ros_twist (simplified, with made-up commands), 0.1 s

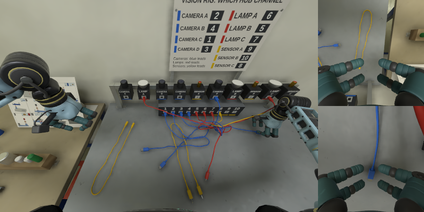R 449 -571 33, 0 0 -100, 100 -5 0, 25, tips 19 -20 109, 19 21 109, -19 21 109, -19 -20 109. L 345 286 236, -1 0 -100, 0 100 0, 25, tips 19 21 109, 19 -21 109, -19 -21 109, -19 21 109. Base. Head 0 47. Camera 133 -1 574, 68 0 -73, 0 -100 0

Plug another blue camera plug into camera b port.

right_twist: {linear: {x: 0.020, y: 0.012, z: -0.039}, angular: {x: 0.01, y: 0.05, z: -0.09}}
right_gripper: {position: 0.025}
right_thumb: {thumb_x: 0.000, thumb_y: 0.000, thumb_z: 0.000}
right_index: {index_x: 0.000, index_y: 0.000, index_z: 0.000}
right_middle: {middle_x: 0.000, middle_y: 0.000, middle_z: 0.000}
right_ring: {ring_x: 0.000, ring_y: 0.000, ring_z: 0.000}
left_twist: {linear: {x: 0.000, y: 0.000, z: 0.000}, angular: {x: 0.00, y: 0.00, z: 0.00}}
left_gripper: {position: 0.026}
left_thumb: {thumb_x: 0.000, thumb_y: 0.000, thumb_z: 0.000}
left_index: {index_x: 0.000, index_y: 0.000, index_z: 0.000}
left_middle: {middle_x: 0.000, middle_y: 0.000, middle_z: 0.000}
left_ring: {ring_x: 0.000, ring_y: 0.000, ring_z: 0.000}
cmd_vel: {linear: {x: 0.000, y: 0.000}, angular: {z: 0.00}}
head: {pan: 0.00, tilt: 0.00}
